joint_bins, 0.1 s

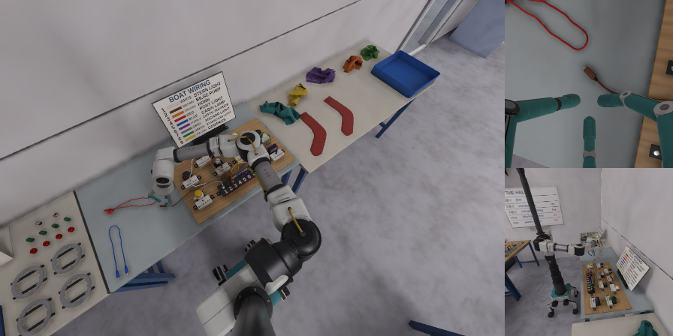R joints 84 18 -96 80 -94 61 -5, 567 126 111, 13 32 -94, -37 -86 -34, 24, tips 0 -19 200, 15 10 199, -16 10 200. Torso joints 452. Base. Camera 33 -41 1106, 38 -27 -89, -59 -81 0

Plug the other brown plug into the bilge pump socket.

122 132 127 132 116 116 141 36 128 128 128 128 128 128 128 128 128 128 128 128 128
